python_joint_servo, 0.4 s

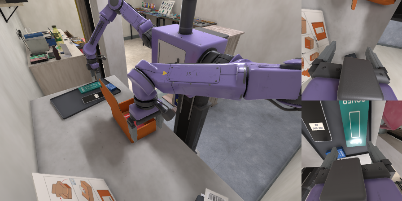R joints 155 49 -25 104 -36 -44 -6, 386 -528 889, 0 0 -100, 16 -99 0, 94. L joints 140 60 48 126 -40 -97 -3, 402 233 1054, 0 2 -100, -100 -4 0, 94. Torso joints 781. Base. Camera 577 529 1465, -42 -66 -63, -84 54 0
right.servo_j([2.713, 0.861, -0.432, 1.808, -0.624, -0.772, -0.099])
right.gripper.move(0.094)
left.servo_j([2.447, 1.044, 0.835, 2.196, -0.701, -1.693, -0.054])
left.gripper.move(0.094)
torso.move(0.781)
base.move(0.000, 0.000, 0.000)

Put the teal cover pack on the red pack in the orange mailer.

right.servo_j([2.684, 0.874, -0.431, 1.750, -0.582, -0.781, -0.061])
left.servo_j([2.446, 1.042, 0.835, 2.194, -0.701, -1.692, -0.054])
